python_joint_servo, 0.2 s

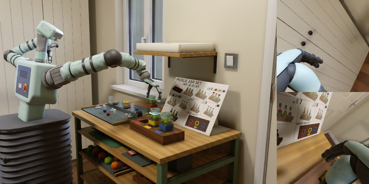R joints 111 80 -107 91 -139 105 -102, 556 -451 181, 0 -1 -100, 22 -98 1, 74, tips 12 -5 105, 18 83 106, 3 82 105. L joints 124 127 -77 131 -160 155 -160, 305 468 346, 0 -1 -100, -41 -91 1, 81, tips 13 10 103, 18 -89 104, 3 -90 105. Torso joints 198. Base. Camera -529 -1642 525, 62 76 -19, 78 -63 -1
right.servo_j([1.938, 1.397, -1.868, 1.593, -2.428, 1.831, -1.784])
right.gripper.move(0.074)
right.move_thumb(0.012, -0.005, 0.105)
right.move_index(0.018, 0.083, 0.106)
right.move_middle(0.003, 0.082, 0.105)
left.servo_j([2.167, 2.210, -1.339, 2.292, -2.800, 2.699, -2.791])
left.gripper.move(0.081)
left.move_thumb(0.013, 0.010, 0.103)
left.move_index(0.018, -0.089, 0.104)
left.move_middle(0.003, -0.090, 0.105)
torso.move(0.198)
base.move(0.000, 0.000, 0.000)

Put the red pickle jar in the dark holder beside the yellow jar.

right.servo_j([1.907, 1.434, -1.817, 1.657, -2.408, 1.627, -1.903])
right.move_thumb(0.012, -0.004, 0.105)
right.move_index(0.018, 0.082, 0.106)
right.move_middle(0.003, 0.083, 0.105)
left.servo_j([2.168, 2.209, -1.340, 2.292, -2.800, 2.698, -2.791])
